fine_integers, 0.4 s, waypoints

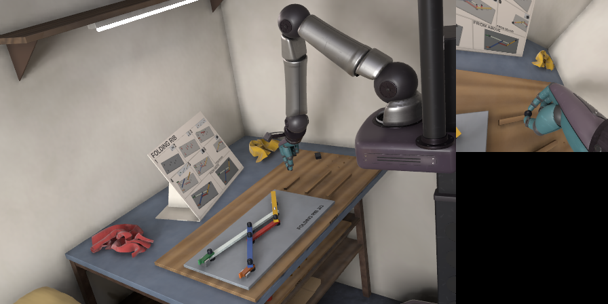R 503 -169 849, -1 0 -100, 69 -72 0, 4, tips 15 32 124, 16 59 126, 7 44 70, -10 41 62, -22 40 56. Base. Camera -252 1378 1661, 50 -77 -38, -86 -47 -18
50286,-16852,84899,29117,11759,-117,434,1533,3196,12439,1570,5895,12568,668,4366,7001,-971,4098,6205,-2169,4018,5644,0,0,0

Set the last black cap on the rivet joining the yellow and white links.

48122,-2995,84930,25468,18462,21,0,1486,3607,12392,1631,5527,12483,662,4361,6986,-976,4059,6226,-2134,3968,5687,-5,11,-2
